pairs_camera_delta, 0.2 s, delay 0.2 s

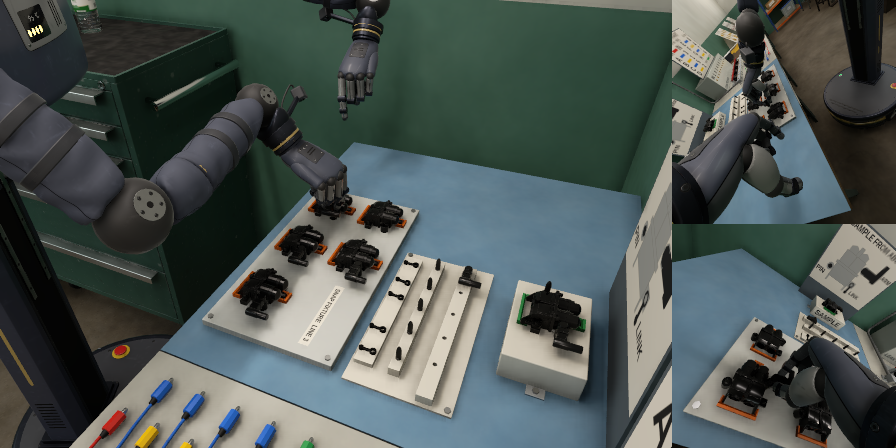R -9 -39 928, 13 75 65, 88 22 -42, 2, tips 15 35 124, 16 58 125, 7 45 63, -10 42 56, -22 42 51. L 33 -258 1093, 2 81 58, 34 -55 76, 45, tips 15 -6 124, 15 -88 126, 6 -44 74, -10 -40 66, -22 -39 60. Base. Camera 552, -2 -81 -59

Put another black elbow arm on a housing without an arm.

R: position x=+0 y=+3 z=+2 rotation rx=+0.4 ry=+0.6 rz=+0.8 grip=-1 thumb thumb_x=+2 thumb_y=+11 thumb_z=-4 index index_x=+1 index_y=-10 index_z=-4 middle middle_x=+0 middle_y=+0 middle_z=+0 ring ring_x=+0 ring_y=+1 ring_z=+0 little little_x=+0 little_y=+0 little_z=+0 | L: position x=+0 y=+0 z=+0 grip=+1 thumb thumb_x=+0 thumb_y=+0 thumb_z=+0 index index_x=+0 index_y=+0 index_z=+0 middle middle_x=+0 middle_y=+0 middle_z=-1 ring ring_x=+0 ring_y=+0 ring_z=+0 little little_x=+0 little_y=+0 little_z=+0 | base forward=+0 left=+0 turn_left=+0.0
